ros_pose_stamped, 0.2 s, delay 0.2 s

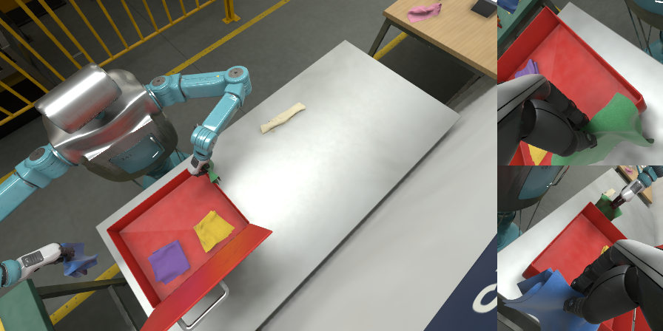R 412 -355 250, 0 -11 -99, -1 99 -11, 0, tips 15 36 125, 22 49 125, 7 51 125. L 410 184 158, -1 29 -96, -3 96 29, 0, tips 15 -36 125, 21 -50 126, 6 -51 126. Base. Camera 824 124 1039, -32 21 -92, 63 77 -4
right_pose: {position: {x: 0.4122, y: -0.3550, z: 0.2503}, orientation: {x: 0.007, y: -0.999, z: 0.053, w: 0.000}}
right_gripper: {position: 0.0000}
right_thumb: {thumb_x: 0.0154, thumb_y: 0.0362, thumb_z: 0.1245}
right_index: {index_x: 0.0217, index_y: 0.0494, index_z: 0.1254}
right_middle: {middle_x: 0.0067, middle_y: 0.0515, middle_z: 0.1254}
left_pose: {position: {x: 0.4101, y: 0.1836, z: 0.1583}, orientation: {x: 0.016, y: -0.989, z: -0.148, w: 0.002}}
left_gripper: {position: 0.0000}
left_thumb: {thumb_x: 0.0151, thumb_y: -0.0359, thumb_z: 0.1253}
left_index: {index_x: 0.0211, index_y: -0.0503, index_z: 0.1257}
left_middle: {middle_x: 0.0060, middle_y: -0.0512, middle_z: 0.1257}
base: {forward: 0.0000, left: 0.0000, turn_left: 0.000}

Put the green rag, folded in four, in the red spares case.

right_pose: {position: {x: 0.4119, y: -0.3552, z: 0.2504}, orientation: {x: 0.007, y: -0.999, z: 0.053, w: 0.000}}
right_thumb: {thumb_x: 0.0189, thumb_y: 0.0670, thumb_z: 0.1107}
right_index: {index_x: 0.0185, index_y: 0.0296, index_z: 0.1154}
right_middle: {middle_x: 0.0053, middle_y: 0.0411, middle_z: 0.1196}
left_pose: {position: {x: 0.4109, y: 0.1487, z: 0.1413}, orientation: {x: 0.016, y: -0.983, z: -0.183, w: -0.001}}
left_thumb: {thumb_x: 0.0190, thumb_y: -0.0698, thumb_z: 0.1095}
left_index: {index_x: 0.0188, index_y: -0.0297, index_z: 0.1158}
left_middle: {middle_x: 0.0052, middle_y: -0.0410, middle_z: 0.1199}
base: {forward: 0.0001, left: 0.0003, turn_left: 0.000}
